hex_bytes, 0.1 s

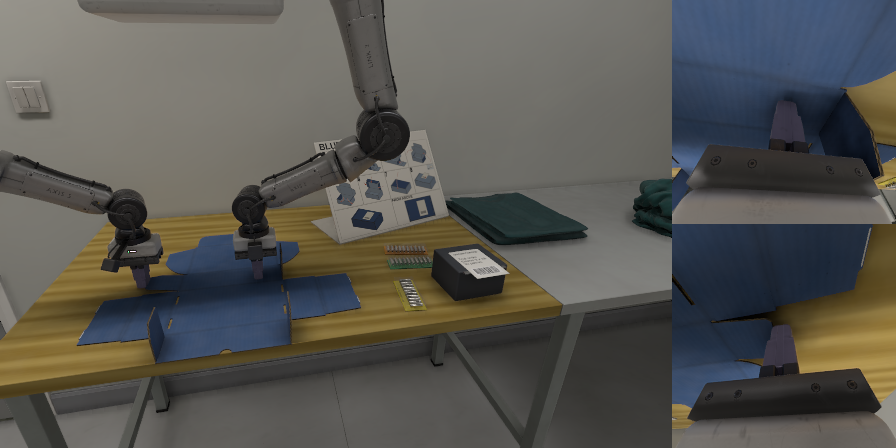R -446 456 736, -2 100 0, -98 -2 -20, 0. L -192 466 786, 0 100 0, 98 0 20, 0. Base. Camera 480, 0 40 92, 100 1 0

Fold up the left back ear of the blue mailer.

8027DF798800800800FFD800800800800800800FF1800800800
